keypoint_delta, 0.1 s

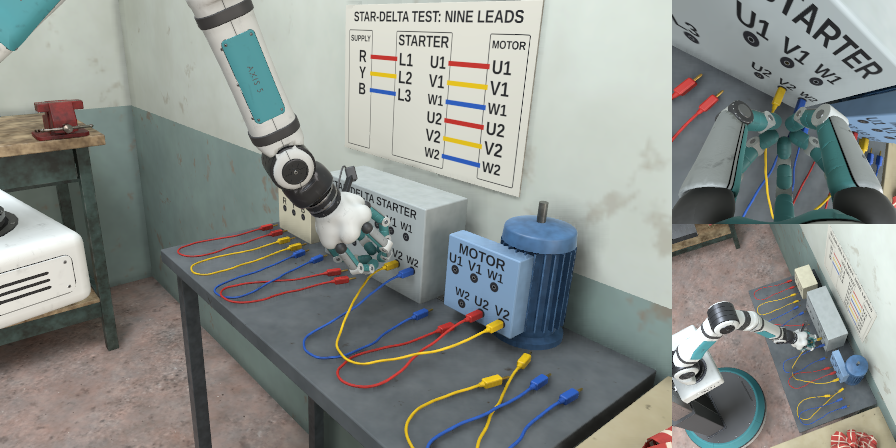R 71 396 900, 57 76 32, 27 19 -94, 17, tips 0 -19 142, 15 -5 140, 9 12 140, -9 13 140, -14 -5 140. Base. Camera 493, 0 35 94, 100 0 0

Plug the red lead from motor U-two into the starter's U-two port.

R517494466509496505508503473t500494504i507498505m504506505r496505505l493498505
